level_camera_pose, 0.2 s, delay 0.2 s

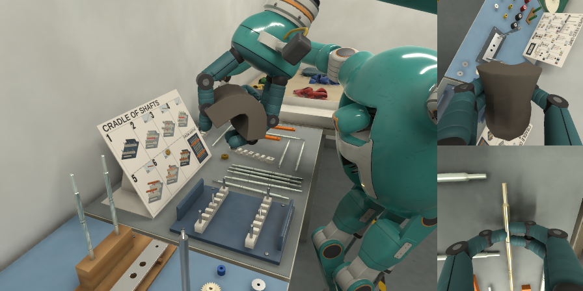R 27 539 1421, -1 100 2, 36 -1 93, 3, tips 0 -13 130, 12 6 131, -12 6 131. L 6 142 348, -49 86 -17, -86 -51 -10, 25, tips 0 22 146, 12 -20 147, -12 -20 147. Base. Camera 554, 0 43 90, 100 -1 0
R507635605499600502536499593003t500500500i500500500m500500500 L502536337451586483414449490025t500500500i500500500m500500500 B500500500

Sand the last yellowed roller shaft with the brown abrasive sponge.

R507636605499600502536499593000t500510494i500492496m500491493 L502536337451586483414450490021t500498500i500502499m500502499
